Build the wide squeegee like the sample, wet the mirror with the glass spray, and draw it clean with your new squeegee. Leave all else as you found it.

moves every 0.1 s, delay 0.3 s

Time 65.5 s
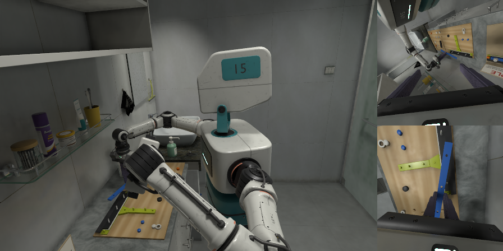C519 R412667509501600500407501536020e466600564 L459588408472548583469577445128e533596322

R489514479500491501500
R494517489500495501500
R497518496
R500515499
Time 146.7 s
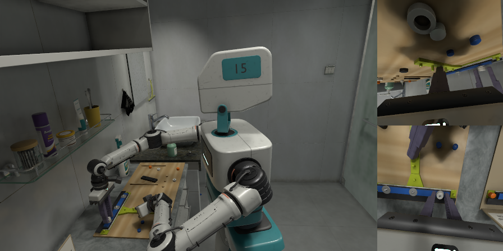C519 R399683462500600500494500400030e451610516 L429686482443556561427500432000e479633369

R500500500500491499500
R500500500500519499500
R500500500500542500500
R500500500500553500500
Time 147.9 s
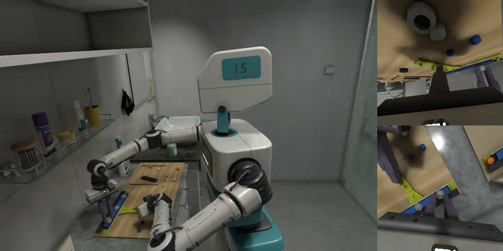C519 R399683462500600500421500439021e451610516 L429686482443556561427500432000e479633369

R499500499500554500500
R499500499500554500500
R499500500500554501500
R499500500500554501500
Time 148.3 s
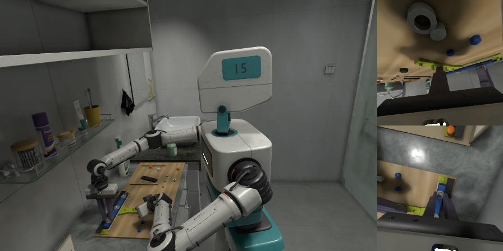C519 R399683462500600500401500515021e451610516 L429686482443556561427500432000e479633369

R499500500500554501500e499496500
R499500500500554501500
R499500500500554501500
R499500500500555500500
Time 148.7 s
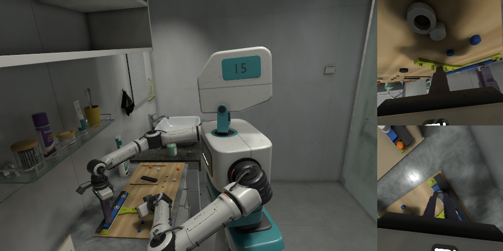C519 R399683462500600500443500582021e451610516 L429686482443556561427500432000e479633369

R499500500500555500500
R499500500500554500500
R499500500500554500500
R499500500500554500500
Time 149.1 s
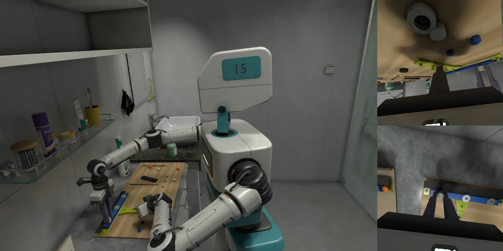C519 R399683462500600500511500599021e451609516 L429686482443556561427500432000e479633369

R499500500500554500500
R499500500500555500500
R499500501500556500500
R499501500500556500500
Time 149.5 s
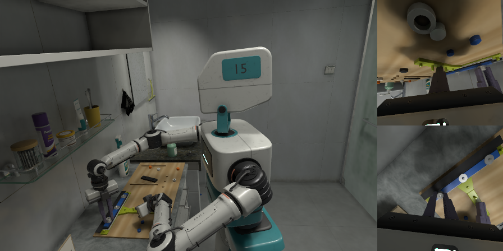C519 R399683462500600500579500561021e451609516 L429686482443556561427500432000e479633369

R499501500500551500500
R499501500500533500500
hold
R499501500500503500500
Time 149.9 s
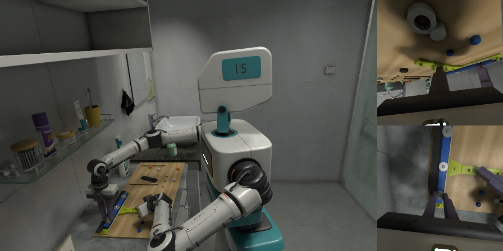C519 R399683462500600500597500476021e451609516 L429686482443556561427500432000e479633369

hold
R499501500500501500510
R499501500500501500509
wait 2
R500500500
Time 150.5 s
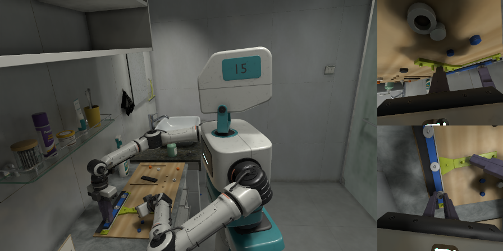C519 R399683462500600500590500457021e451610516 L429686482443556561427500432000e479633369

R500499500
R500497500
R500491500
R500485501
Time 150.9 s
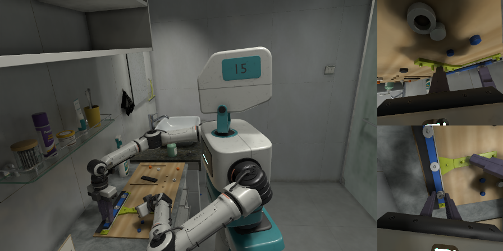C519 R399683462500600500590500457030e451610516 L429686482443556561427500432000e479633369

R500479502500499500500
R502475503500497500506
R507477509500494500500
R514482518500490500500
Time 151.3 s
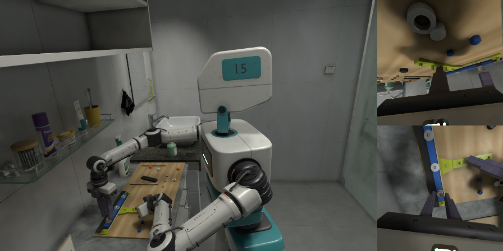C519 R399678462500600500590500457030e451608517 L429686482443556561427500432000e479633369

R521489527500484499500
R527495535500479499500
R531499539500477499500
R533500541500476499500
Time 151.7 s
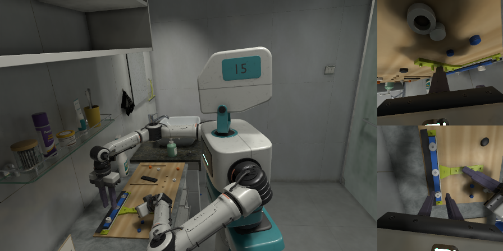C519 R404669468499600500595501468036e451603524 L429686482443556561427500432000e479633369

R534501542501475499500
R534501542501474499500
R534501542500474499500
R534502543500474499500
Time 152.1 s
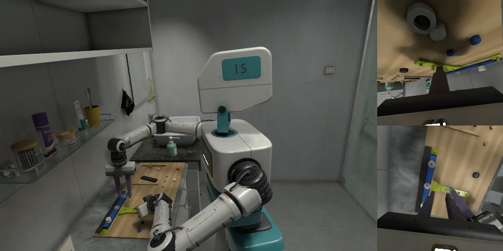C519 R418668485499600499600501502036e456602546 L429686482443556561427500432000e479633369

R534502543501475499500e532498540
R533501542501475499500
R533501542500474498500
R534501542500474498500
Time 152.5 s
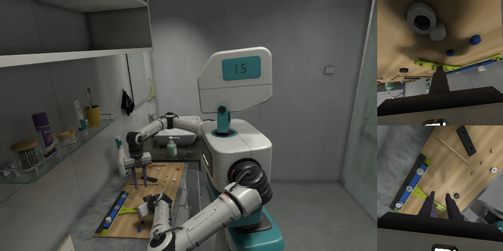C519 R433668503499600499592502540036e468603567 L429686482444556561427500432000e479633369

R534501542501475499500
R533501542501475499500
R533502542501475499500
R532502540501476499500
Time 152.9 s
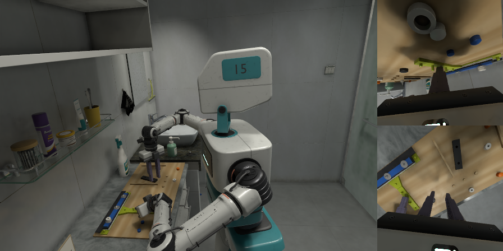C519 R448668521499600499570501572036e486603583 L429686482444556561427500432000e479633369

R528505535500479499500
R523510529500482499500
R515516520501488500500
R508520511501493500500
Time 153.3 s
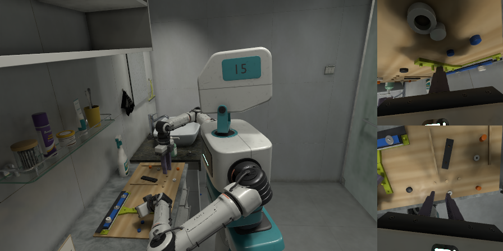C519 R463669538499600500540500592036e510605593 L429686482444556561427500432000e479633369

R503519505500497499500
R500516501
R499511500
R499506500
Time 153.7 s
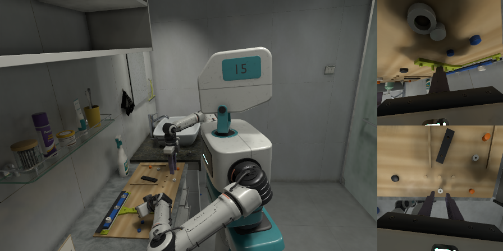C519 R469676545500600500524500597036e525605595 L429686482443556561427500432000e479633369

hold
hold
hold
R500504500
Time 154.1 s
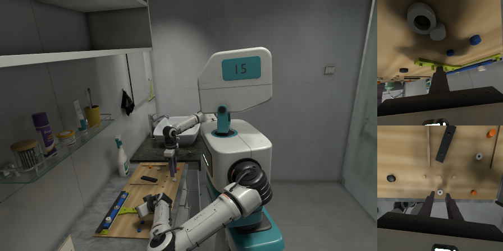C519 R469680546500600500524500597036e525605595 L429686482443556561427500432000e479633369

R500509500
R499516499
R499519499
R500518500
R499513500
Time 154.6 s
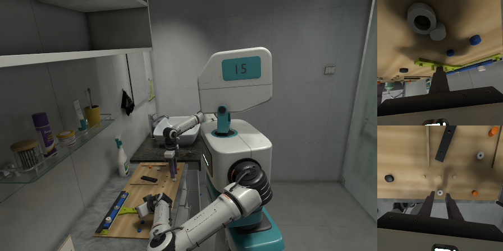C519 R469683546500600500524500597036e525605595 L429686482443556561427500432000e479633369

R499508500
R499504500
R499502500
R500501500500500500479
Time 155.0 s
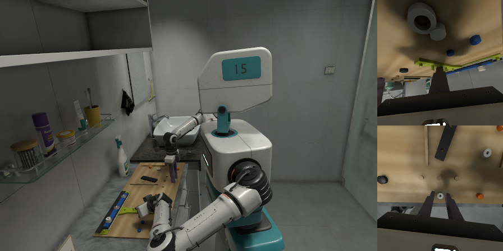C519 R469689545500600500524500597036e523605595 L429686482443556561427500432000e479633369

hold
hold
hold
hold
hold
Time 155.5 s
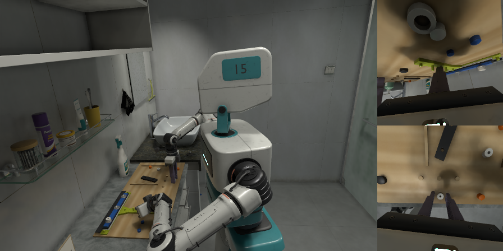C519 R469690545500600500524500597036e523605595 L429686482443556561427500432000e479633369

R499500500
R499499500500500500492
R499496500
R500488500
R500480500
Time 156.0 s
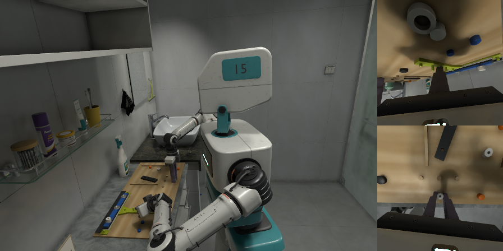C519 R469690545500600500524500597021e523605595 L429686482443556561427500432000e479633369

R499472500
R498467499500499499500
R493468494500495499500
R487473488500491500500
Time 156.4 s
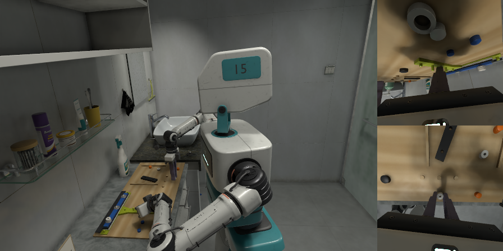C519 R469685545499600500524500597021e524605595 L429686482443556561427500432000e479633369

R478481481500485500500
R471489473500479500500
R465496467500474500500e444496484 Le500500500
R461499464500472500500
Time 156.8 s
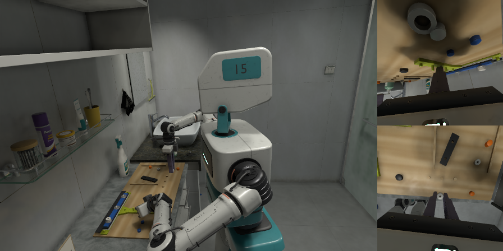C519 R466671543500600500517500598021e520605595 L429686482443556561427500432000e479633369

R459500464500471501500
R459501463500471501500
R459501462500471501500
R459501462500471500500
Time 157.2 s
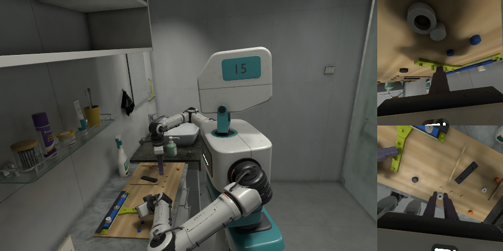C519 R452668529501600500481500598021e497603589 L429686482443556561427500432000e479633369

R459500463499470500500
R460500463499470501500
R460501463499471501500e469497459
R459501463499471501500
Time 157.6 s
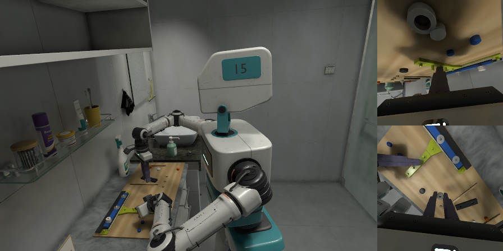C519 R434668513501600501440500580021e476603575 L429686482443556561427500432000e479633369

R460502465500472501500
R464504468500474501500
R471509474500479501500
R478514481499485501500
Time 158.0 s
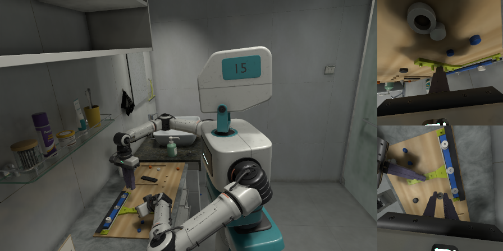C519 R416668497501600500411501546021e461602557 L429686482443556561427500432000e479632369

R486519490499491501500
R493520496500496501500
R497516499
R498511499
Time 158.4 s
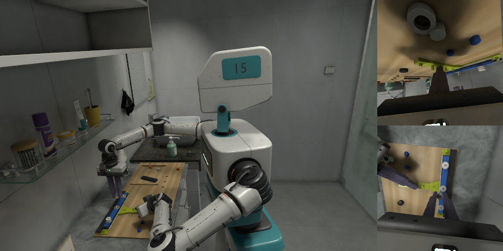C519 R404671485501600500401501516021e454604540 L429686482443556561427500432000e479633369

R499507500
hold
hold
hold
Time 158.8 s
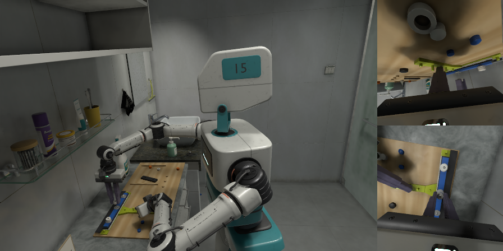C519 R402678484500600500401500512021e454607538 L429686482443556561427500432000e479633369

R500501500
R500502500
R499504500499499499500
R499505500
R499505500500500500500
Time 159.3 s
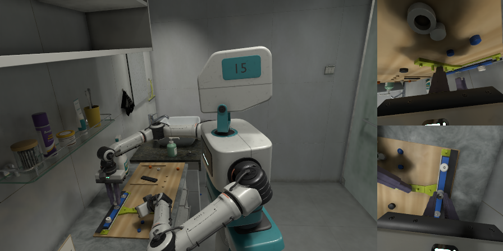C519 R402679484500600500401500512021e454607538 L429686482443556561427500432000e479633369

R499505500
R500506500
R500507500
R500506500
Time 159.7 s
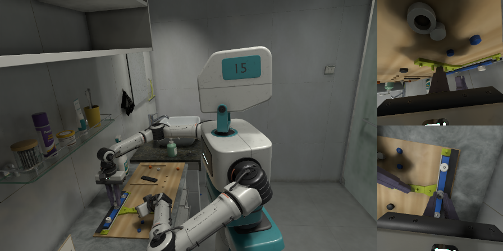C519 R402681484500600500401500512021e454608538 L429686482443556561427500432000e479633369

R500507500
R500508500
R499501500 L499501500500500500500
hold
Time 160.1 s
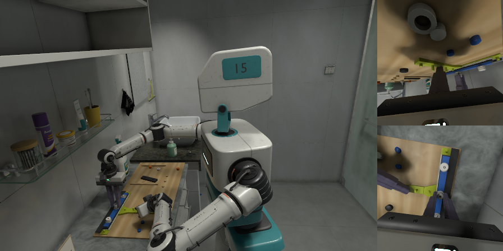C519 R402682484500600500401500512021e454609538 L429686482443556561427500432000e479632369

hold
hold
hold
hold
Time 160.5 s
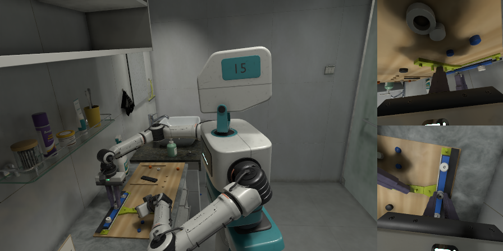C519 R401682484500600500401500512021e454609538 L429686482443555561427500432000e479633369

R500501500
R500502500
R500503500
R500505500
R500507500
R500508500
R499501500
R500501500
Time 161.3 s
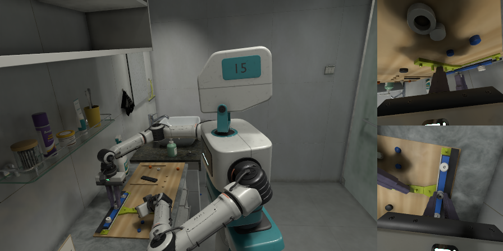C519 R401682484500600500401500512021e454609538 L429686482443556561427500432000e479633369

hold
hold
hold
hold
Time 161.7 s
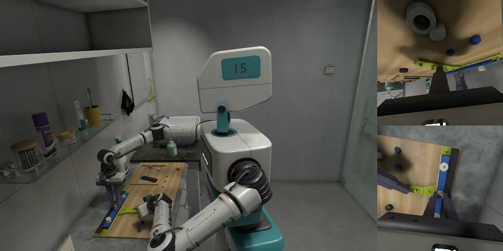C519 R401682484500600500401500512021e454609538 L429686482443556561427500432000e479633369

hold
R500501500
R500503500
R500504500
R500504500
R500504500
R500505500
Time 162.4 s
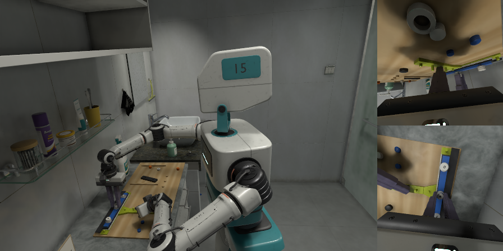C519 R402683484500600500401500512021e454609538 L429686482443556561427500432000e479633369

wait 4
R501505499
R500505499
R499504500
hold
hold
R500505501
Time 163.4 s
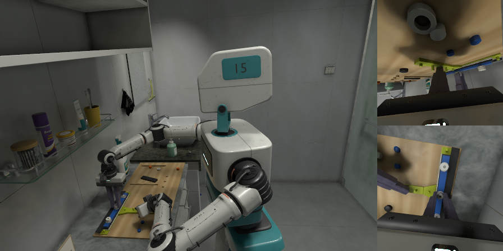C519 R401683484500600500401500512021e454609538 L429686482443556561427500432000e479633369

hold
R500504501
R501504501
R502505501
hold
R502505500
R502505499
hold
R502505498
R501505498
hold
R500504497
R499504498
